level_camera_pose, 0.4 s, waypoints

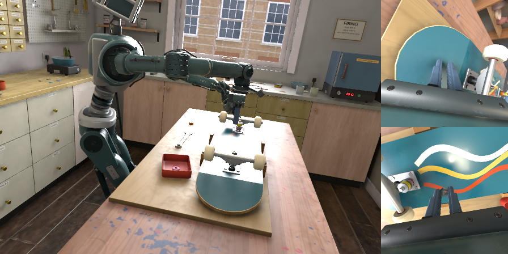R 226 345 1143, 0 100 0, -20 0 -98, 16. L 295 422 1374, 47 72 -51, -2 -56 -83, 12. Base. Camera 492, 3 32 95, 100 -10 0
R556586536500600500480500402016 L574605593547572449498444417012 B500500500

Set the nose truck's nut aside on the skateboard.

R555601532499600500452500412000 L574606593547572449498444417012
